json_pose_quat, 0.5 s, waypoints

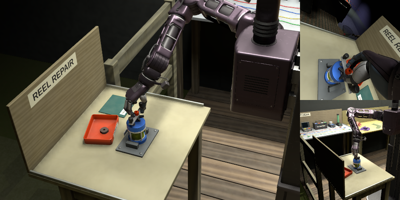R 471 -12 131, -1 -1 -100, 70 71 -1, 22, tips 13 22 105, 20 57 105, 6 57 105, -9 34 54, -19 33 48. Base. Camera -99 1067 1075, 35 -73 -59, -92 -39 -6
{"arm": {"position": [0.471, -0.012, 0.131], "rotation": [0.002, -0.381, -0.925, 0.007], "gripper": 0.022, "thumb": [0.013, 0.022, 0.105], "index": [0.020, 0.057, 0.105], "middle": [0.006, 0.057, 0.105], "ring": [-0.009, 0.034, 0.054], "little": [-0.019, 0.033, 0.048]}, "base": [0.000, 0.000, 0.000]}

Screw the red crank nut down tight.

{"arm": {"position": [0.473, -0.011, 0.132], "rotation": [0.002, -0.248, -0.969, 0.000], "gripper": 0.014, "thumb": [0.013, 0.024, 0.105], "index": [0.020, 0.048, 0.105], "middle": [0.005, 0.056, 0.105], "ring": [-0.009, 0.034, 0.055], "little": [-0.018, 0.033, 0.049]}, "base": [0.001, 0.000, 0.001]}
